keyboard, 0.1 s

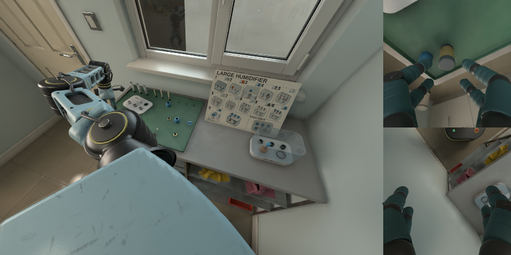R 424 272 -12, 0 100 0, -59 0 81, 112, tips 19 -66 131, 19 66 131, -19 66 131, -19 -66 131. L -469 515 543, -21 97 -15, 57 0 -82, 43, tips 18 29 131, 19 -30 131, -19 -30 131, -19 29 131. Base. Head 54 52. Camera 619, 0 79 61, 100 0 0

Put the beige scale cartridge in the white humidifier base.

L> a2 f9 s1 x8 thumb 0 -2 0 index 0 2 0 middle 0 3 0 ring 0 -3 0
